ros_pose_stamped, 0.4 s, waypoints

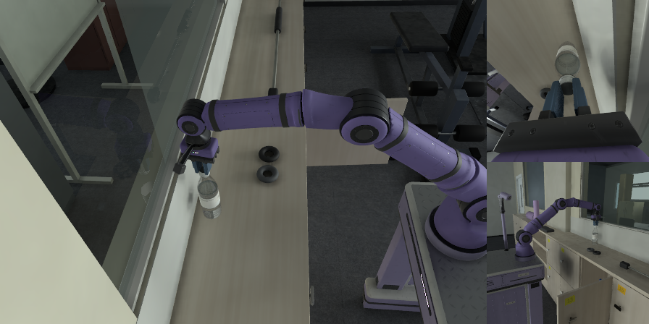R 1017 -85 1213, 1 0 -100, 98 -17 1, 19. Camera 780 643 2023, 11 -68 -73, -99 -10 -6
pose: {position: {x: 1.0169, y: -0.0852, z: 1.2131}, orientation: {x: 0.766, y: 0.643, z: 0.004, w: 0.004}}
gripper: {position: 0.0186}

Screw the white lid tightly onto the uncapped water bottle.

pose: {position: {x: 1.0175, y: -0.0859, z: 1.2133}, orientation: {x: 0.771, y: 0.637, z: -0.001, w: 0.006}}
gripper: {position: 0.0546}
